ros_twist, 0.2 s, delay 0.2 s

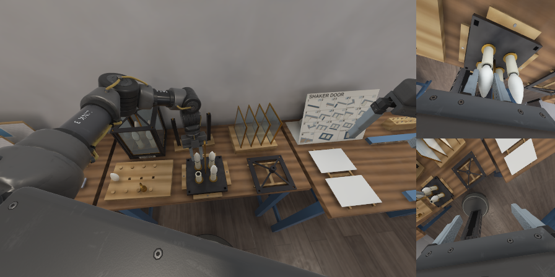R 428 -309 506, 0 0 -100, 0 -100 0, 110. L 486 165 129, -38 -21 -90, 47 -88 1, 30. Base. Head 14 52. Camera 123 18 773, 60 15 -79, 25 -97 0

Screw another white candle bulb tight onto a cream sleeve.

right_twist: {linear: {x: 0.000, y: 0.000, z: 0.000}, angular: {x: 0.00, y: 0.00, z: 0.00}}
right_gripper: {position: 0.110}
left_twist: {linear: {x: 0.006, y: -0.003, z: 0.004}, angular: {x: 0.00, y: -0.01, z: -1.68}}
left_gripper: {position: 0.025}
cmd_vel: {linear: {x: 0.000, y: 0.000}, angular: {z: 0.00}}
head: {pan: 0.00, tilt: 0.00}
